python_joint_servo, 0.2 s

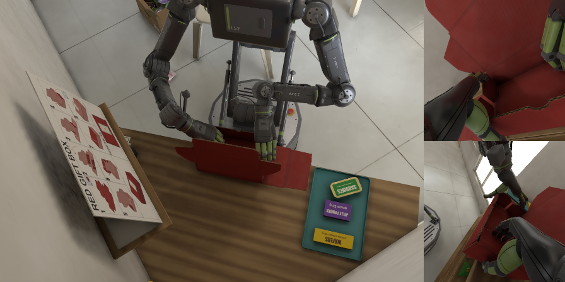R joints 37 24 -33 96 71 -88 -48, 447 -75 894, 1 4 -100, 0 100 4, 58, tips 15 11 124, 21 84 126, 4 84 125, -12 82 122, -28 83 109. L joints 29 29 -62 125 -14 -99 74, 439 118 885, 29 8 -95, -92 -24 -30, 96, tips 15 36 106, 21 -129 108, 4 -129 108, -13 -130 105, -30 -123 86. Torso joints 450. Base. Camera 1025 225 2315, -37 -19 -91, -25 96 -9
right.servo_j([0.638, 0.419, -0.576, 1.681, 1.244, -1.532, -0.844])
right.gripper.move(0.058)
right.move_thumb(0.015, 0.011, 0.124)
right.move_index(0.021, 0.084, 0.126)
right.move_middle(0.004, 0.084, 0.125)
right.move_ring(-0.012, 0.082, 0.122)
right.move_little(-0.028, 0.083, 0.109)
left.servo_j([0.509, 0.515, -1.081, 2.174, -0.243, -1.724, 1.294])
left.gripper.move(0.096)
left.move_thumb(0.015, 0.036, 0.106)
left.move_index(0.021, -0.129, 0.108)
left.move_middle(0.004, -0.129, 0.108)
left.move_ring(-0.013, -0.130, 0.105)
left.move_little(-0.030, -0.123, 0.086)
torso.move(0.450)
base.move(0.000, 0.000, 0.000)

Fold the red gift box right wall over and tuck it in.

right.servo_j([0.637, 0.427, -0.592, 1.670, 1.225, -1.536, -0.862])
right.gripper.move(0.054)
right.move_thumb(0.015, 0.017, 0.124)
right.move_index(0.021, 0.082, 0.126)
right.move_middle(0.004, 0.082, 0.125)
right.move_ring(-0.012, 0.080, 0.122)
right.move_little(-0.028, 0.081, 0.109)
left.servo_j([0.509, 0.514, -1.078, 2.168, -0.233, -1.722, 1.292])
left.move_thumb(0.016, 0.035, 0.107)
left.move_middle(0.004, -0.126, 0.110)
left.move_little(-0.030, -0.124, 0.085)
